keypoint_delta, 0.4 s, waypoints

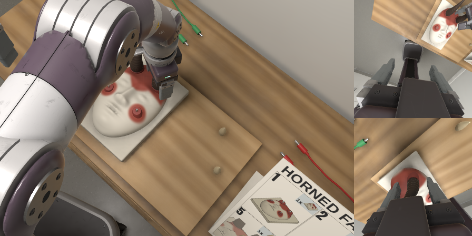R 1 752 372, 0 100 0, 39 0 -92, 71. L -281 492 300, 0 100 0, 91 0 -42, 94. Base. Camera 857, 6 94 35, 100 -6 0

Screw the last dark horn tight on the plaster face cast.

R500500500448500442552500558 L500500500 B500500500
